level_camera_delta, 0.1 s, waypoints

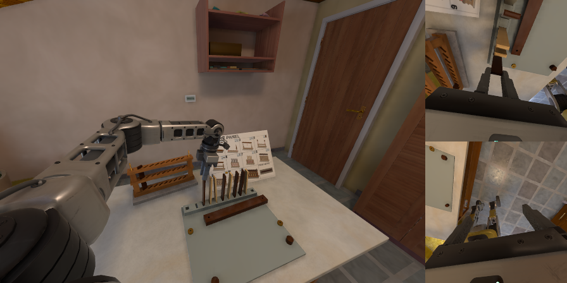R 347 172 -13, 0 100 0, 78 0 -63, 110. L -38 385 489, -20 98 -7, 32 0 -95, 24. Base. Head 39 25. Camera 584, 0 42 91, 100 0 0

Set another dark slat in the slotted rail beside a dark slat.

R500500501 L496460502499501501493 B500500500 E499501
